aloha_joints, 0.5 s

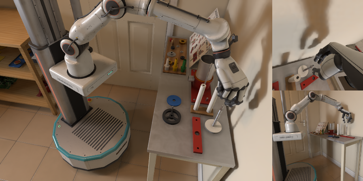R joints -16 41 62 -46 61 38, 832 149 964, -2 0 -100, 91 -42 -1, 28, tips 21 42 176, 34 91 177, 9 91 178, -14 57 94, -30 55 85. Torso joints 457. Base. Camera 840 -543 1594, -40 57 -71, 82 57 -1
[-0.281, 0.721, 1.089, -0.810, 1.057, 0.670, 0.20, 0.021, 0.042, 0.176, 0.034, 0.091, 0.177, 0.009, 0.091, 0.178, -0.014, 0.057, 0.094, -0.030, 0.055, 0.085, 0.457, 0.000, 0.000, 0.000]

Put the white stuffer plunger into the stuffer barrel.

[-0.269, 0.732, 1.093, -0.807, 1.017, 0.696, 0.21, 0.022, 0.042, 0.176, 0.034, 0.091, 0.177, 0.009, 0.091, 0.178, -0.014, 0.057, 0.094, -0.030, 0.055, 0.085, 0.458, 0.000, 0.000, 0.000]
